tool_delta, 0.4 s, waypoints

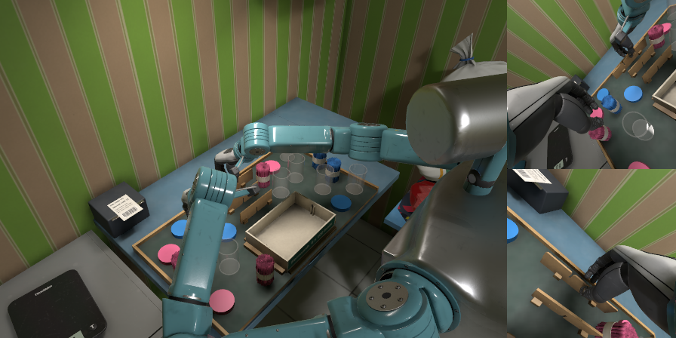R -89 756 850, 0 100 1, -73 0 69, 18, tips 15 30 124, 21 63 126, 4 63 125. L -128 650 585, 1 100 0, 60 -1 -80, 18, tips 15 -30 125, 21 -63 126, 4 -64 125. Base. Camera 824, -1 64 77, 100 2 0

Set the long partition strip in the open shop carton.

R500500516500500500501t500500500i500500500m500500500 L500500500500500500501t500500500i500500500m500500500 B500500500
